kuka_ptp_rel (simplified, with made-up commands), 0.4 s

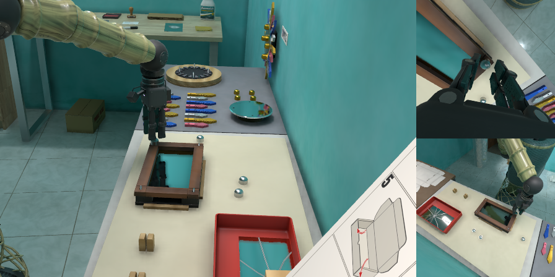R joints 137 6 49 94 -39 -64 31, 700 118 103, 0 0 -100, -44 90 0, 32. Torso joints 406. Base. Camera 866 -1093 694, 0 89 -45, 100 2 3

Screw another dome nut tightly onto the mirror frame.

PTP_REL {A1 -6.76, A2 0.73, A3 8.39, A4 -7.15, A5 -7.41, A6 -7.90, A7 -35.85}
